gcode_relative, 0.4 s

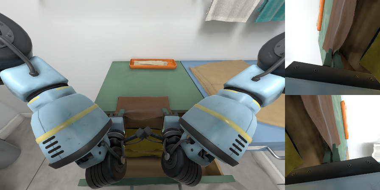R 483 -97 809, 95 -2 -31, 31 -2 95, 3. L 477 87 807, 95 2 -33, -33 -1 -95, 7. Base. Head 0 45. Camera 241 0 1157, 71 0 -71, 0 -100 0

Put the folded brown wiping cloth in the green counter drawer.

T1 G91 G1 X5.8 Y0.1 Z22.2 A0.0 B9.2 C0.0 S1.4
T2 G91 G1 X2.8 Y-1.0 Z23.5 A-0.5 B8.3 C-0.1 S4.3
